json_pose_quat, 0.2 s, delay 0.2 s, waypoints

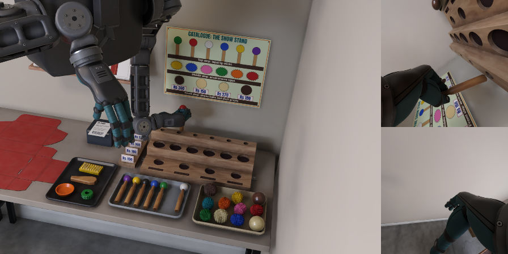R 422 -201 668, 0 0 -100, 100 0 0, 96, tips 15 -12 123, 21 106 124, 4 106 125, -13 107 122. L -81 488 228, -44 90 4, -90 -44 0, 3, tips 15 -39 125, 22 -55 127, 4 -58 126, -10 -40 66. Base. Camera 1091 -641 1170, -60 60 -53, 68 73 7
{"right": {"position": [0.422, -0.201, 0.668], "rotation": [0.000, -0.707, -0.707, 0.000], "gripper": 0.096, "thumb": [0.015, -0.012, 0.123], "index": [0.021, 0.106, 0.124], "middle": [0.004, 0.106, 0.125], "ring": [-0.013, 0.107, 0.122]}, "left": {"position": [-0.081, 0.488, 0.228], "rotation": [0.383, -0.588, 0.368, 0.610], "gripper": 0.003, "thumb": [0.015, -0.039, 0.125], "index": [0.022, -0.055, 0.127], "middle": [0.004, -0.058, 0.126], "ring": [-0.010, -0.040, 0.066]}, "base": [0.000, 0.000, 0.000]}

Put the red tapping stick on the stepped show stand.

{"right": {"position": [0.421, -0.200, 0.668]}, "left": {"position": [-0.080, 0.480, 0.226], "gripper": 0.001, "thumb": [0.015, -0.041, 0.124], "index": [0.022, -0.053, 0.127], "middle": [0.004, -0.057, 0.126]}}
